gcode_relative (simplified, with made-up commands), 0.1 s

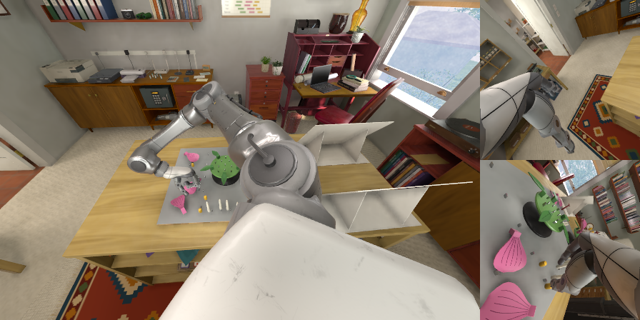R 452 -347 102, -37 18 -91, -63 -77 10, 20, tips 14 26 134, 16 76 135, 7 47 80, -11 43 71. L 587 192 484, 0 0 -100, -100 0 0, 104, tips 9 10 133, 25 -112 135, 6 -113 135, -11 -113 131. Base. Head -65 45. Camera 91 -74 698, 30 -64 -71, -90 -43 0

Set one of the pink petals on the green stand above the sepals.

T1 G91 G1 X8.3 Y14.8 Z-7.6 A2.2 B1.2 C2.4 S19.6
